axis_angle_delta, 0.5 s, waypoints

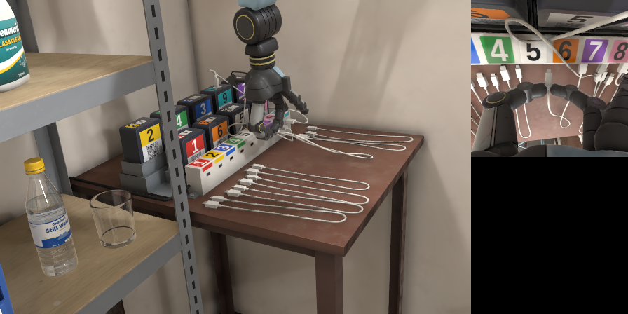R 646 -256 66, -1 -11 -99, -14 -98 11, 4, tips 0 -17 157, 30 127 155, 0 11 160, -30 126 156. Base. Camera 191 822 484, 43 -82 -37, -90 -43 -9

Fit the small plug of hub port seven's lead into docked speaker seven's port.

position: 2.7 -0.3 1.6; rotation: 0.43 0.88 0.17 6.3; gripper: 0.0; thumb: 0.0 1.3 -0.8; index: 0.0 0.0 0.0; middle: 0.0 -2.1 -1.5; ring: 0.0 0.0 0.1
base: 0.0 0.0 0.0
